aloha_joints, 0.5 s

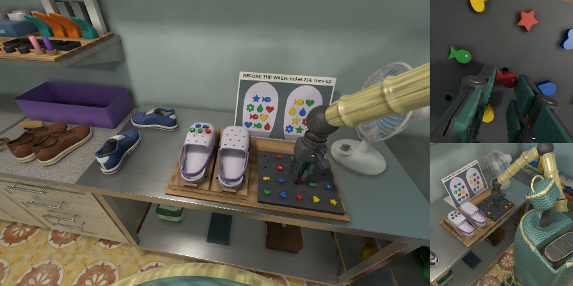R joints 136 15 30 115 -51 -41 39, 651 -76 70, 0 0 -100, -31 95 0, 24. Torso joints 659. Base. Camera 128 32 614, 68 29 -67, 39 -92 0
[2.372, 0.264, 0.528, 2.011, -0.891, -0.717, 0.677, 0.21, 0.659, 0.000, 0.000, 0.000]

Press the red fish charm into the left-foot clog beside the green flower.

[2.366, 0.333, 0.764, 1.975, -0.932, -0.948, 0.118, 0.16, 0.658, 0.000, 0.000, 0.000]
